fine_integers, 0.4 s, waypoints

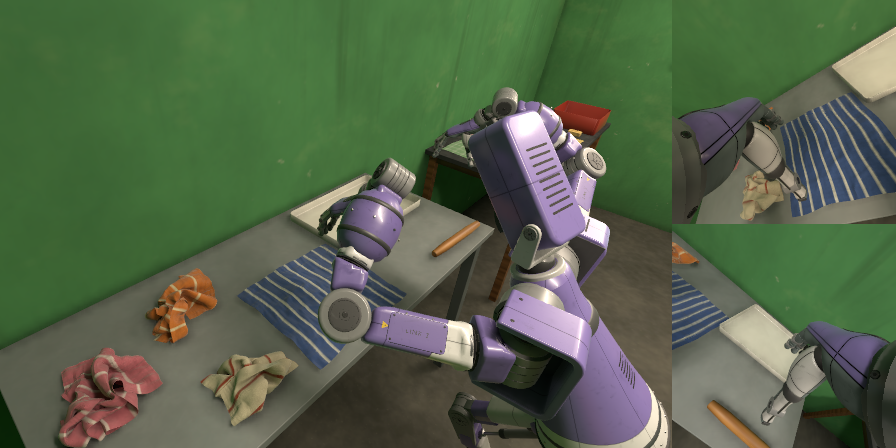R 435 -418 1186, 0 0 -100, 100 0 0, 96, tips 15 -12 123, 21 106 124, 4 106 125, -13 107 122. L 504 85 1137, 0 0 -100, -100 0 0, 96, tips 15 12 123, 21 -106 124, 4 -106 125, -13 -107 122. Base. Camera 104 769 1702, 45 -70 -56, -83 -56 5
43497,-41845,118615,22207,22215,25,9600,1492,-1202,12307,2112,10564,12424,394,10632,12533,-1255,10667,12163,50377,8520,113748,22205,-22217,-8,9600,1510,1203,12308,2107,-10570,12422,400,-10624,12529,-1251,-10688,12155,0,0,0

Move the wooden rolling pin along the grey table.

43509,-41731,118668,22203,22210,-1,9600,1492,-1200,12307,2112,10562,12425,393,10631,12533,-1256,10666,12164,50391,8631,113745,22198,-22211,9,9600,1510,1203,12308,2107,-10570,12422,400,-10624,12529,-1251,-10688,12155,626,6214,-654
